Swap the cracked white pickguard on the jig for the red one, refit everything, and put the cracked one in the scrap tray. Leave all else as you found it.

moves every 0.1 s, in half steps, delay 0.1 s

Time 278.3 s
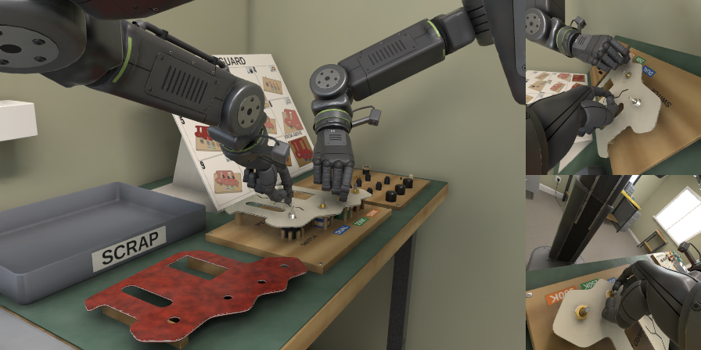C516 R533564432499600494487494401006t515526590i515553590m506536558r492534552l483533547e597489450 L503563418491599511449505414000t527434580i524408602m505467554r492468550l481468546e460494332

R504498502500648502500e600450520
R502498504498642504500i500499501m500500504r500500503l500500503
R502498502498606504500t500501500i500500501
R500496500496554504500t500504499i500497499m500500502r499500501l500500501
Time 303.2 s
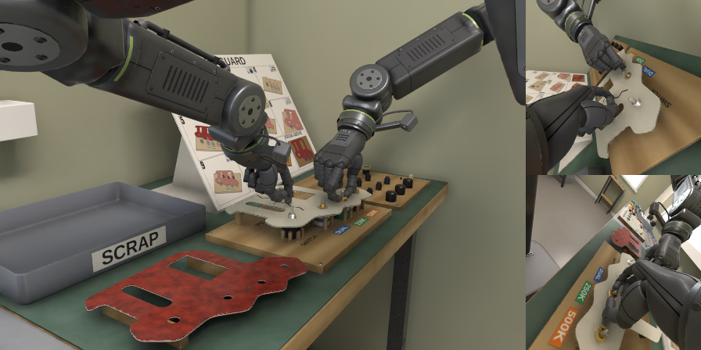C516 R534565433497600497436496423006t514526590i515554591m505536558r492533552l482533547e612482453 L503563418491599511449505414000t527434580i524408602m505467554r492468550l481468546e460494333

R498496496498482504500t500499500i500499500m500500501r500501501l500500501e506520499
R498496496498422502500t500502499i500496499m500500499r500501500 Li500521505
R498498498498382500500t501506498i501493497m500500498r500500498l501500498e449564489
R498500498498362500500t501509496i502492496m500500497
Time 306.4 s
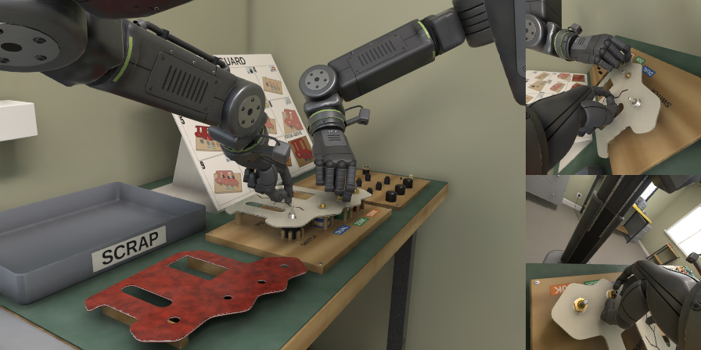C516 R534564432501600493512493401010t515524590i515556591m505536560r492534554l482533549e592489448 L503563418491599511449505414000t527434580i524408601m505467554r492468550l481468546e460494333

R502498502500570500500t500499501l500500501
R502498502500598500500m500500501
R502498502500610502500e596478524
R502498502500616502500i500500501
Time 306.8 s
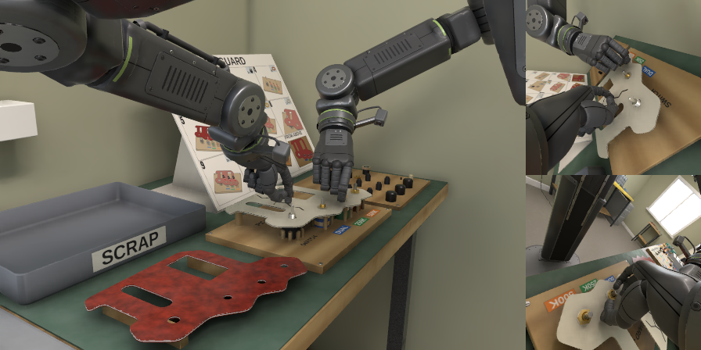C516 R534564432499600494478494403011t515523591i515556591m505536562r492534555l482533550e599488450 L503563418491599511449505414000t527434580i524408601m505467554r492468550l481468546e460494333

R502500502500612502500t500503500i500498501
R500498500498584502500t500505500i500496501
R500498500498550502500i501495500 Li500522505
Ri501494500
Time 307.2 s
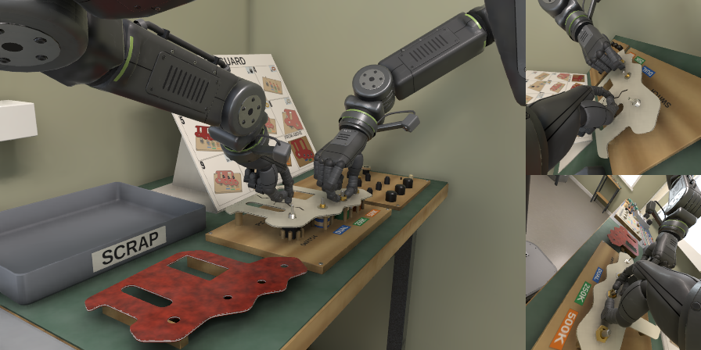C516 R534564433496600496431494428007t515526591i515554592m505536562r492534555l482533550e612484453 L503563418491599511449505414000t527434580i524408601m505467554r492468550l481468546e460494333

Ri501494500
Rt500498499i500499499 Li500521505
Rt500500499i500498498r500500499
Rt500503498i500495497m500500498r500500498l500500498
Rt500505497i501493496m500500497r500500497l501500498
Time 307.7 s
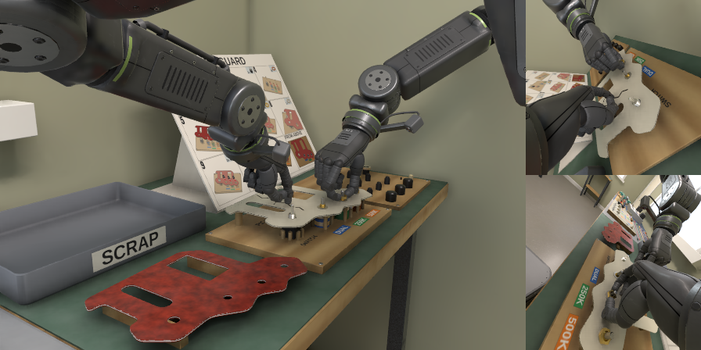C516 R534564433495600495427494432005t515526590i515551592m505536562r492534555l482533550e613483453 L503563418491599511449505414000t527434580i524408602m505467554r492468550l481468546e460494333

Ri501494497
Rt500506498i501493497m500500497r500500498l501501498
Rr500500498
Rm500500497r500500498l500500498
Rr500500498l500500498
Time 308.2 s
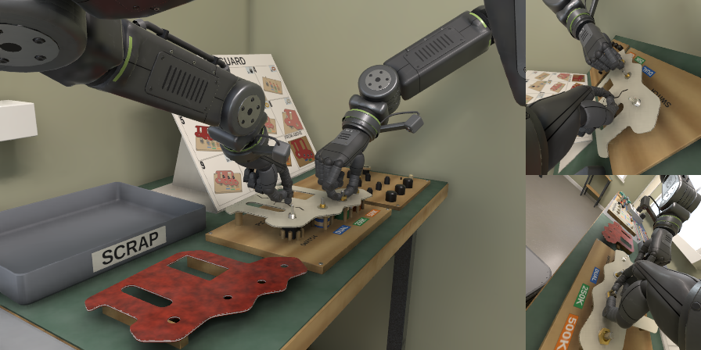C516 R534564433495600496427494432002t514528589i515549591m505536558r492534551l483534547e613483453 L503563418491599511449505414000t527434580i524407602m505467554r492468550l481468546e460494333

Rt501505498m500500497r500500498
hold
Rm500500498r500501498l500500498
R500498500
hold
R502496500m500501499r499501499l500501499
R502494500
hold
R500492500
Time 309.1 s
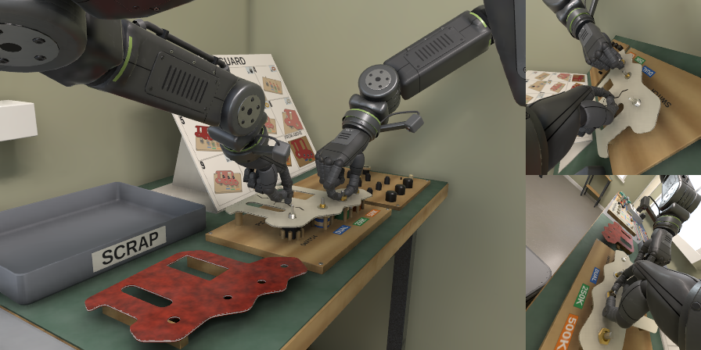C516 R534564433495600496427494432003t515528590i515549592m505537553r491535548l482535543e613483453 L503563418491599511449505414000t527434580i524408602m505467554r492468550l481468546e460494333

R500490502 Li500522504
hold
R500494500
R500496500
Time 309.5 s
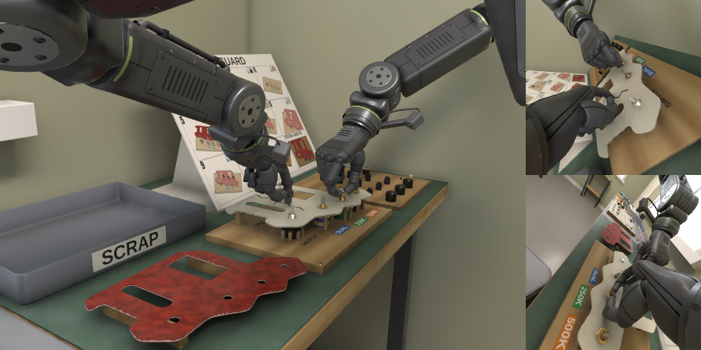C516 R534563433495600496427494432003t515527590i515549592m505537553r491535547l482535543e614482453 L503563418491599511449505414000t527434580i524408602m505467554r492468550l481468546e460494333

R500496500
R500496500 Li500521503
hold
hold
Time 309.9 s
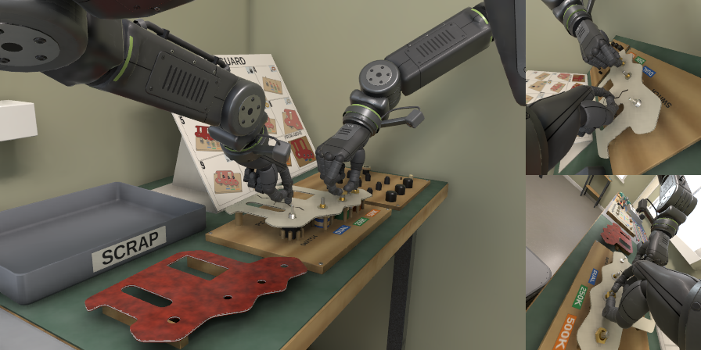C516 R534562433495600495427494432003t515527590i515549592m505537553r491535547l482535543e614482453 L503563418491599511449505414000t527434580i524408602m505467554r492468550l481468546e460494333

hold
Li499522504
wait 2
R500496500t500504499r500501499
R500492500i501494497
R500486500
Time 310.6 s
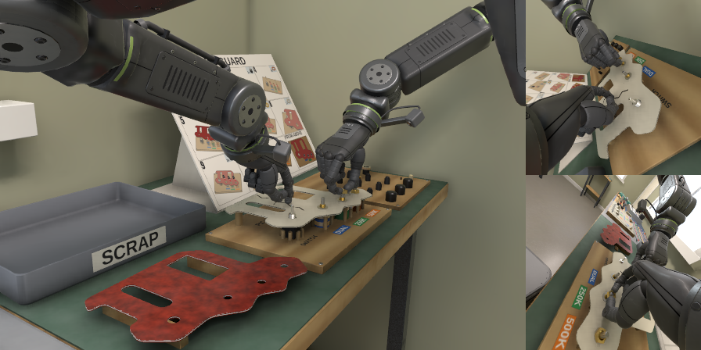C516 R534562433495600495427493432003t515527590i515549592m505537553r491535547l482535543e614481453 L503563418491599511449505414000t527434580i524408602m505467554r492468550l481468546e460494333

R500482500t501506497 Li499522505
R498478498i501496499
R498476500502508496500
R500474504509520491500 Li500521505
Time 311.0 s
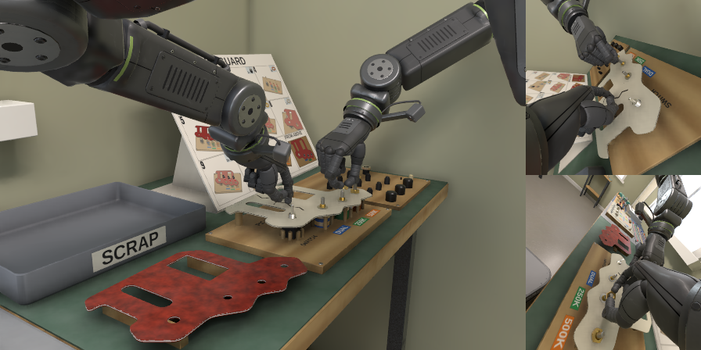C516 R534559433495600496427494432003t515527591i516547590m505537553r491536547l482535543e615480454 L503563418491599511449505414000t527434580i524408602m505467554r492468550l481468546e460494333

R501474514514534481500
R503476530519548474500e462410494
R504478555520558466500e463420492 Li500520504
R506482581520566462500e469448493 Li500521504
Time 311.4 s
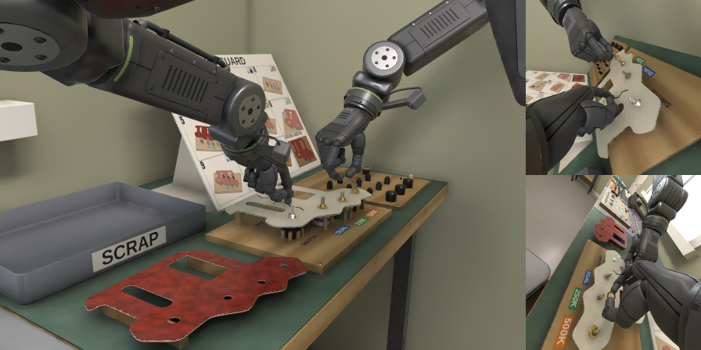C516 R534556435503600501418503443003t515527591i516547591m505537553r491536547l482535543e612470454 L503563418491599511449505414000t527434580i524408602m505467554r492468550l481468546e460494333

R510488602516570461500e484480496
R514492620511574469500e502514502
R517498630506574479500e519540506 Li500520504
R520504637503576488500i500497499e525548507
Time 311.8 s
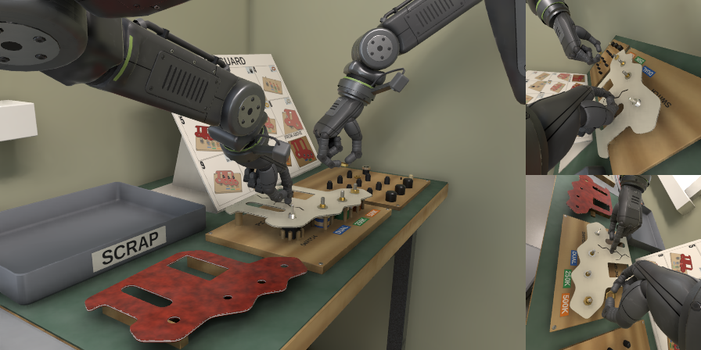C516 R536553448523597506406524476003t515527591i516547591m505537553r491536547l482535543e609465453 L503563418491599511449505414000t527434580i524408602m505467554r492468550l481468546e460494333

R524514639501576494500
R526522639500576498500
R525532631500576498500
R522540619502574500500
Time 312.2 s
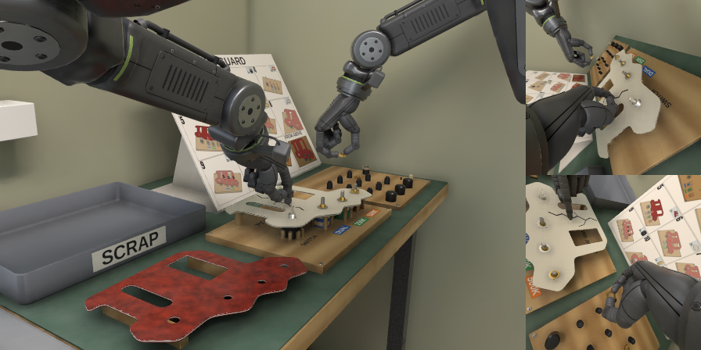C516 R539554469529596495405529514003t515527591i516547591m505537553r491536547l482535543e612471454 L503563418491599511449505414000t527434580i524408602m505467554r492468550l481468546e460494333

R518548596505572507500
R517550572512570517500e510534499 Li500519503
R516548544521564526500e528534501
R512544521527558533500e542540500
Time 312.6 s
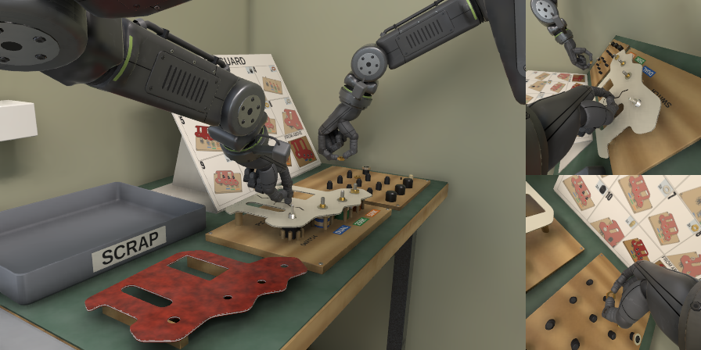C516 R541560484525596487415528545003t515527591i516547591m505537553r491536547l482535543e611476454 L503563418491599511449505414000t527434580i524408602m505467554r492468550l481468546e460494332

R507534507531544535500
R504524498531526535500 Li500520504
R501514494527512531500
Li500521504
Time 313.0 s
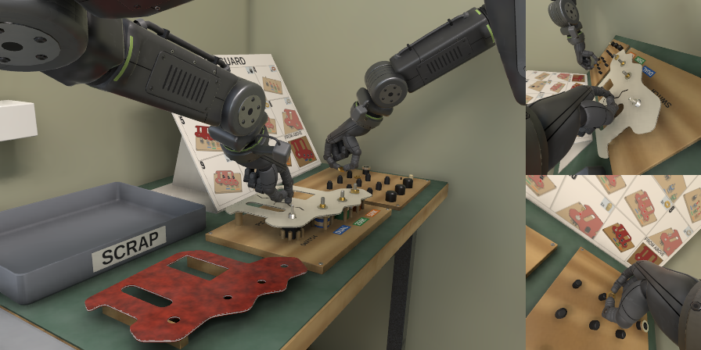C516 R543567488505600497431505572003t515527591i516547591m505537553r491536547l482535543e618482453 L503563418491599511449505414000t527434580i524408602m505467554r492468550l481468546e460494333

hold
hold
Rt501507496i500498500
hold
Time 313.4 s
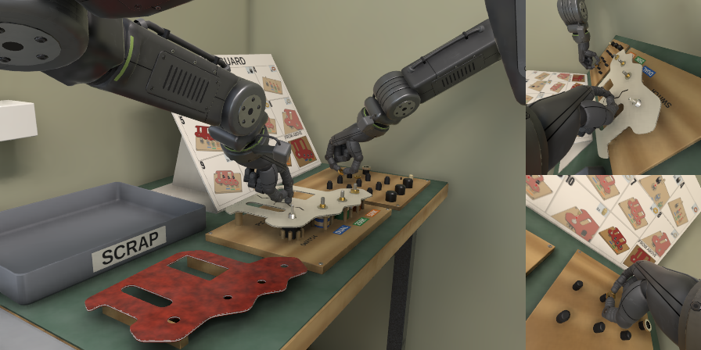C516 R543568488496600505432494573003t515527591i516547591m505537553r491536547l482535543e622486453 L503563418491599511449505414000t527434580i524408602m505467554r492468550l481468546e460494333

R500500500
R500502500492500499500
R500504502478500496500
R497504506465500492500e463474504 Li499522505
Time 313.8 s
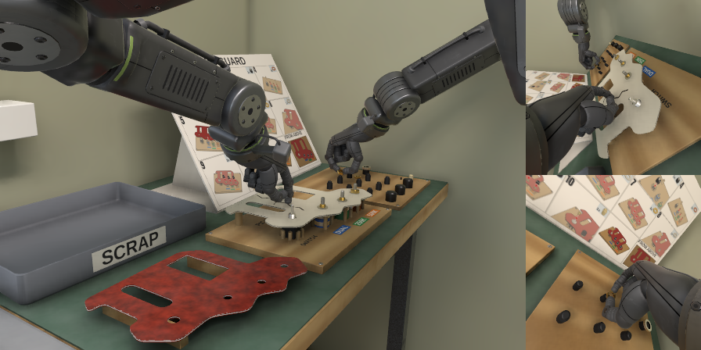C516 R543568488496600505432494573003t515527590i515548592m505537553r491536547l482535543e622486453 L503563418491599511449505414000t527434580i524408602m505467554r492468550l481468546e460494333

R497506508455500491500
R495504506458500494500
R494506503 Li500521505
R494506499
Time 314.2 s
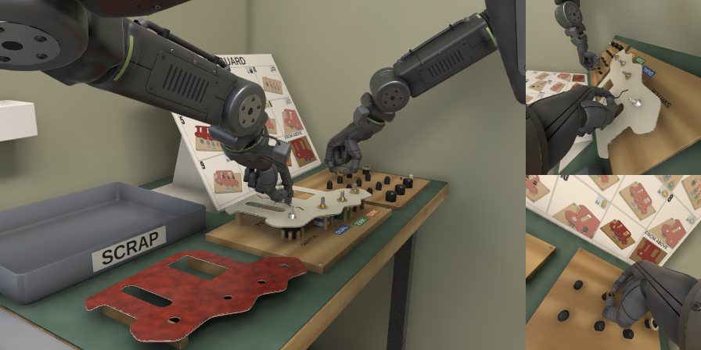C516 R543569488500599487432509573003t515527590i515548592m505537553r491536547l482535543e617483453 L503563418491599511449505414000t527434580i524408602m505467554r492468550l481468546e460494333

R498508500
R498508498t500503498i500498499 Li500520504
Rt500500501i500499500
Rt500499500i500501500
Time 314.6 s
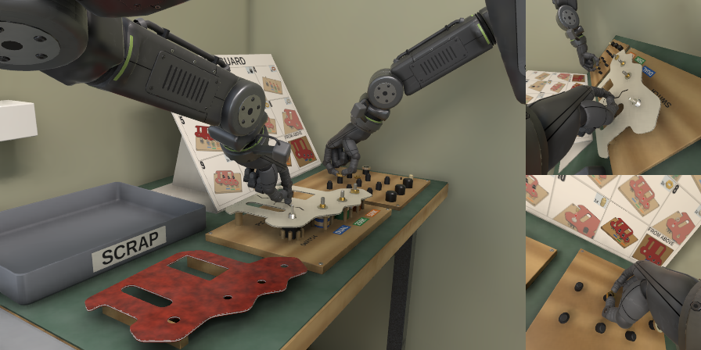C516 R542569488500598479432516572003t515527590i515549592m505537553r491536547l482535543e615483453 L503563418491599511449505414000t527434580i524408603m505467554r492468550l481468546e460494333

R500502500t500498500i500502500
Rt500498500i500503500 Li500519504
Rt500497500i499503500
Rt500495500i499507500m500499504r500499504l500500502
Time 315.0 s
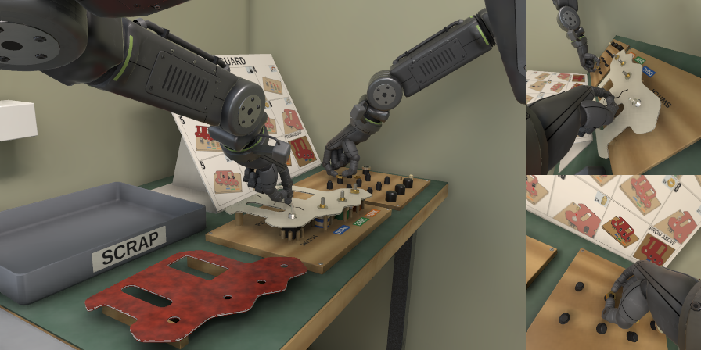C516 R542570488500598479432516572005t515526590i515550592m505537553r491536547l482535543e615484453 L503563418491599511449505414000t527434580i524408602m505467554r492468550l481468546e460494333

Rt499497500m500499506r500499503l500499503
Rt500499500i500504499m500499506r500498506l501498505 Li500518503
Rm500500505r500500503l500499503
Rr500500503l500500503
